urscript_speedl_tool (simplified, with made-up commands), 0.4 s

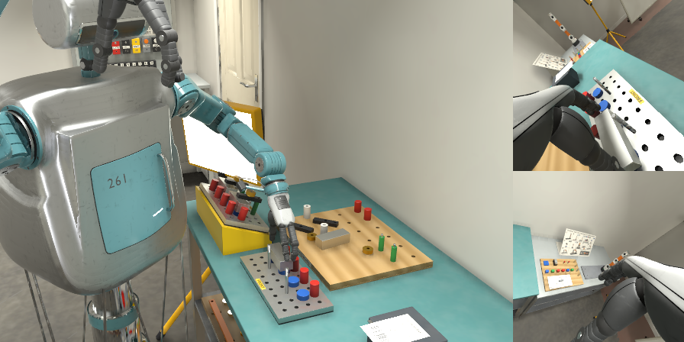R -141 107 597, 0 100 0, 84 0 -54, 96, tips 15 -12 123, 21 106 124, 4 106 125. L 54 689 1198, -1 100 -2, -39 1 92, 96, tips 14 11 123, 23 -100 126, 7 -103 125. Base. Camera 767, -1 37 93, 100 2 0

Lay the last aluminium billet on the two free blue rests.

right: speedl(in_tool([0.000, 0.000, 0.000, 0.00, 0.00, 0.00]), a=5)
right: rq_move(0)
right: set_thumb([0.000, 0.000, 0.000])
right: set_index([0.000, 0.000, 0.000])
right: set_middle([0.000, 0.000, 0.000])
left: speedl(in_tool([-0.123, 0.025, -0.054, 0.00, -0.01, -1.13]), a=5)
left: rq_move(1)
left: set_thumb([0.002, 0.000, 0.000])
left: set_index([0.000, -0.002, 0.001])
left: set_middle([0.000, -0.003, 0.000])
set_base([0.000, 0.000, 0.000])
